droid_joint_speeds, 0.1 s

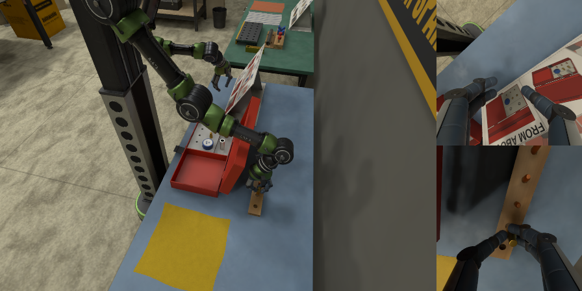R joints 7 29 46 -17 -109 -28, 559 -310 60, 4 2 -100, 94 34 4, 5, tips 0 -11 145, 12 6 146, -12 15 147. L joints 6 -35 124 -28 -58 -132, 285 286 118, 0 0 -100, 71 71 0, 40, tips 0 29 145, 12 -28 147, -12 -28 147. Torso joints 835. Base. Camera 522 -903 947, -15 66 -74, 98 21 0

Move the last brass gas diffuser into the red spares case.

[-0.11, 0.05, 0.12, -0.36, 0.03, -0.66, 1.00, 0.000, 0.000, 0.000, 0.000, 0.000, 0.000, 0.000, 0.000, 0.000, 0.00, 0.00, 0.00, 0.00, 0.00, 0.00, 0.68, 0.000, 0.000, 0.000, 0.000, 0.000, 0.000, 0.000, 0.000, 0.000, 0.000, 0.000, 0.000, 0.00]
